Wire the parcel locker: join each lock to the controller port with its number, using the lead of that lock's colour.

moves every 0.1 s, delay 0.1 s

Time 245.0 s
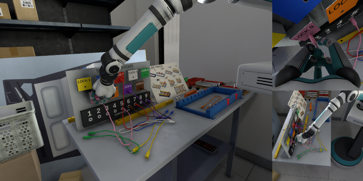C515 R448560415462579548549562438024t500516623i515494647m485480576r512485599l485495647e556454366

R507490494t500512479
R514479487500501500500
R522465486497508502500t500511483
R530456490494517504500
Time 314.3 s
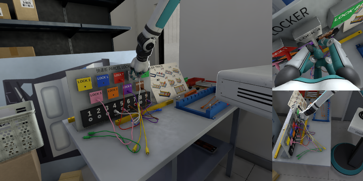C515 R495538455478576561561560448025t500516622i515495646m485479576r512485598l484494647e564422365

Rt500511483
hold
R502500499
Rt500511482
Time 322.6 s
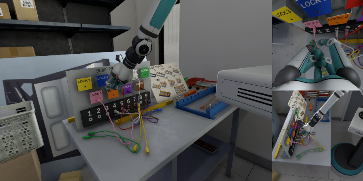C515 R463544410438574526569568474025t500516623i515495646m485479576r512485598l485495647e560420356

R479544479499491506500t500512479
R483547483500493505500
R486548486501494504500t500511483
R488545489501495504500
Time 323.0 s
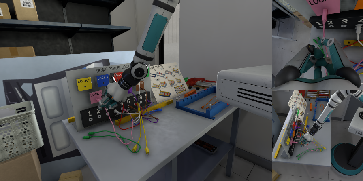C515 R453567400429568517566573483025t500516622i515495646m485479576r512485598l484495647e544438362

R490540492501497503500
R492532495501498502500
R494524498501499501500t500512480
R497512500t500512479
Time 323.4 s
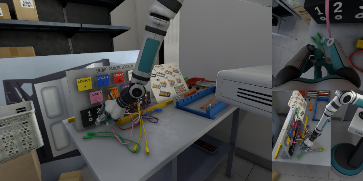C515 R449581398426566515564575486025t500516623i515494646m485479576r512485598l484495647e538448364

R500503500
R502499499t500511483
hold
hold
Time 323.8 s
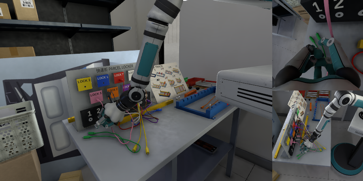C515 R448583398426566516564575487025t500516622i515494646m485479576r512485598l484495647e536452365

R490506504
R479514508t500512480
R475519509t500512479
R478519508
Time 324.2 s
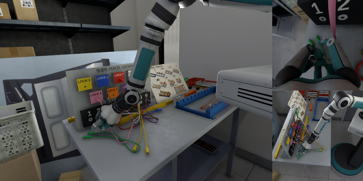C515 R442588400426566515565575486025t500516622i515494646m485479576r512485598l484495647e534457365

R486517505t500511483
R493513502
R498508500
hold
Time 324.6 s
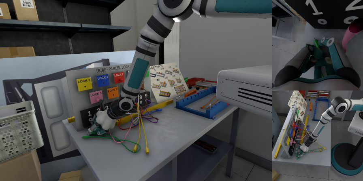C515 R436594402426565517564576487025t500516622i515494646m485479576r512485598l484495647e531466366

Rt500512480
R500501500t500512479
Rt500512480
R501501499497498499500t500511482
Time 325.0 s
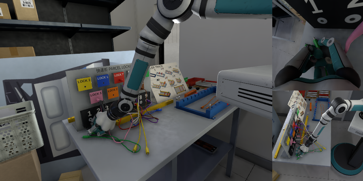C515 R436595403426565518564576488025t500516621i515495646m485479576r512485598l484495647e530468366

Rt500511483
hold
Rt500511482
R500501500t500512481i490504497l512504496
Rt500512480i488505495l514505494
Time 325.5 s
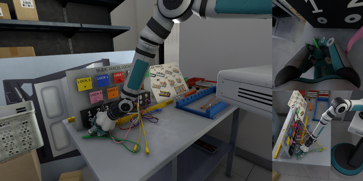C515 R436595402426565518564576488025t500516622i515495646m485479576r512485597l485495647e530467366

Rt500512480i487505494l514505493
Rt500511483i485505491l517505489
R501501499i485504491
hold
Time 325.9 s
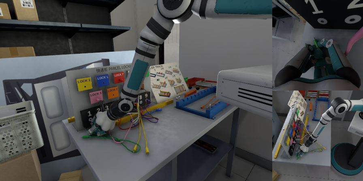C515 R436594403426564518563577488025t500516621i512497646m485479576r512485598l490497646e530468366

Rt500511481
hold
Rt500512479
hold
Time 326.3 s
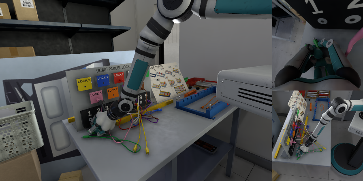C515 R436594403426564518563577488025t500516621i512497646m485479576r512485597l490497646e530468366

hold
R505500503492504495500
R508499507488511491500
R508499509487515490500
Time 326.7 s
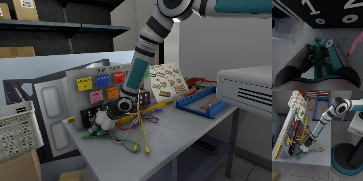C515 R437594403429568519565574482025t500516621i512498646m485479576r512485598l490498645e530467366

R508498513486517490500
R508499519488520490500
R508500524490521491500
R498503505499500500500 B500500500
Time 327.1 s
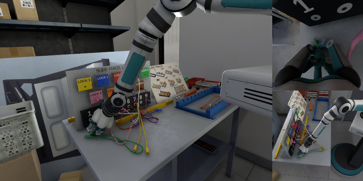C515 R437593401437575522566566465025t500516621i513499646m485479576r512485597l491500645e530465362

hold
R510505506497501493500
hold
hold
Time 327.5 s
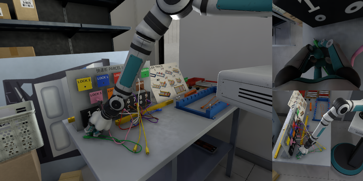C515 R434594400435573523565568466025t500516622i512498646m485479575r512485597l491499645e529465361

R509499507
hold
R507499504
R506498503
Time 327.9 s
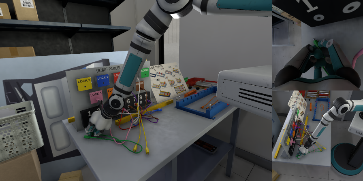C515 R435594400437574523566567466025t500516621i512498646m485479576r512485597l491499645e529465361

R506498501
hold
R505499500t500506493i500499498l501499497
Rt500512479i508497500l492497500
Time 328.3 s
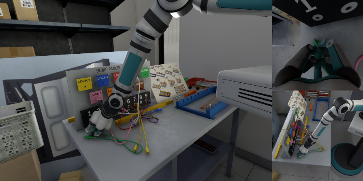C515 R436594401438575523567566465025t500516622i513499646m485479575r512485597l491500645e529464361

Rt500512479i508497500
Rt500512482i508497500l492497500
Ri501499501l495497501
Ri497499501l499498502
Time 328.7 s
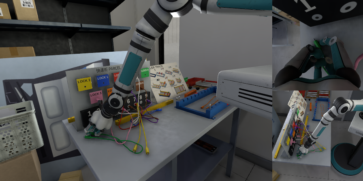C515 R436594401439575523567565465025t500516622i521496645m485479576r512485598l483497644e529464361

Ri495500501l502499502
Rt500511481
Rt500512480
hold
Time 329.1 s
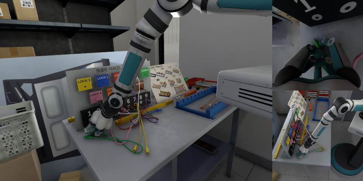C515 R436594401439575524567565465025t500516622i517495647m485479576r512485598l484495646e529464361

Rt500511483i499500500
hold
hold
Rt500511482
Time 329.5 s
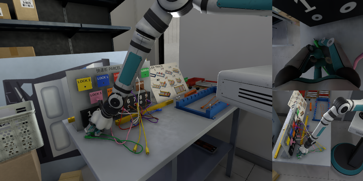C515 R436594401439575524567565465025t500516623i516495647m485479576r512485598l484496646e529464361

R503498499t500512480
R506490492
R510482484
R508483483495501500500t500511483
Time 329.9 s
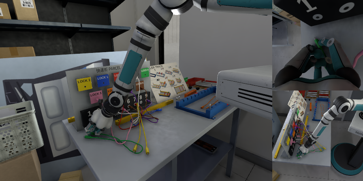C515 R437592399439575523567565465025t500517621i516495647m485479576r512485598l484496646e530462360

R503490489493503498500
R501494494493505496500
R501496496494506495500
R501496496495506496500t500512480
